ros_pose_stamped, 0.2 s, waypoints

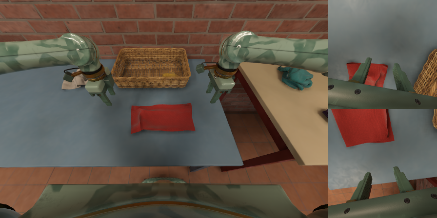R 488 -212 123, -1 0 -100, 100 8 -1, 50. L 474 237 123, 0 0 -100, 100 1 0, 50. Base. Head 0 56. Camera 163 0 497, 56 0 -83, 0 -100 0
right_pose: {position: {x: 0.4880, y: -0.2117, z: 0.1231}, orientation: {x: -0.678, y: -0.735, z: 0.003, w: 0.003}}
right_gripper: {position: 0.0500}
left_pose: {position: {x: 0.4743, y: 0.2372, z: 0.1230}, orientation: {x: -0.705, y: -0.709, z: 0.001, w: 0.002}}
left_gripper: {position: 0.0500}
base: {forward: 0.0000, left: 0.0000, turn_left: 0.000}
head: {pan: 0.001, tilt: 0.978}

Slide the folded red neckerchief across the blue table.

right_pose: {position: {x: 0.4887, y: -0.2122, z: 0.1234}, orientation: {x: -0.678, y: -0.735, z: 0.007, w: 0.005}}
left_pose: {position: {x: 0.4748, y: 0.2370, z: 0.1223}, orientation: {x: -0.705, y: -0.709, z: 0.007, w: 0.006}}
base: {forward: 0.0001, left: 0.0327, turn_left: 0.004}
